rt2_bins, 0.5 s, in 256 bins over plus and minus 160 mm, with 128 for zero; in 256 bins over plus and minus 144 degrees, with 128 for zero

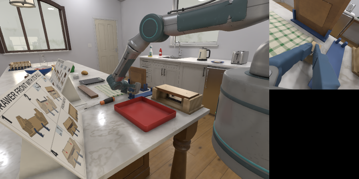R 775 -27 38, 37 -80 -47, -91 -42 1, 7. Base. Camera -5 560 374, 75 -58 -33, -62 -78 -2

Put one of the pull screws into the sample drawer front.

0 128 128 142 128 128 128 241 128 128 128
